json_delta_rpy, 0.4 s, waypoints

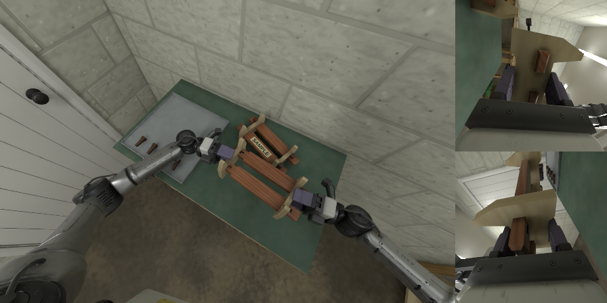R 372 -159 158, 16 99 -1, -1 -1 -100, 55. L 458 69 145, -15 -99 5, 3 4 100, 55. Base. Head 15 64. Camera 220 16 702, 42 11 -90, 25 -97 0

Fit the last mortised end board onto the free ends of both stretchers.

{"right": {"position": {"x": 0.4, "y": 0.0, "z": 0.6}, "rotation": {"roll": 0.6, "pitch": -0.1, "yaw": 0.0}, "grip": 0.48}, "left": {"position": {"x": -11.2, "y": -25.8, "z": 1.7}, "rotation": {"roll": -1.9, "pitch": 0.3, "yaw": 0.0}, "grip": 0.49}, "base": {"forward": -0.1, "left": 0.0, "turn_left": 0.0}, "head": {"pan": -0.1, "tilt": 0.0}}
